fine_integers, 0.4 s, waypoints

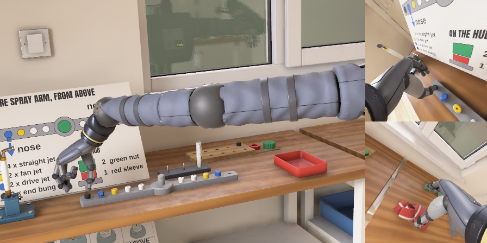R 559 -155 1052, 0 0 -100, 100 0 0, 96, tips 15 -12 123, 21 106 124, 4 106 125, -13 107 122, -28 104 102. L 455 834 852, 0 0 -100, -31 -95 0, 38, tips 15 -20 124, 24 -73 125, 6 -74 125, -10 -40 65, -21 -39 59. Base. Camera -806 761 1314, 96 -16 -24, -18 -98 -6
55853,-15483,105179,-22207,-22215,10,9600,1495,-1203,12307,2111,10563,12424,395,10632,12533,-1254,10667,12163,-2814,10435,10223,45463,83404,85224,31013,-4860,-44,3769,1539,-2048,12416,2366,-7267,12534,633,-7367,12500,-993,-4028,6525,-2120,-3884,5924,0,0,0

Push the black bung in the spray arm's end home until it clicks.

55854,-15515,105160,-22201,-22216,15,9600,1492,-1200,12307,2112,10562,12425,393,10631,12533,-1256,10666,12164,-2816,10434,10224,45571,83419,85169,30997,-4883,-123,2927,1542,-2341,12417,2366,-6748,12535,631,-6858,12498,-998,-3958,6574,-2068,-3873,5981,-2,1,-5
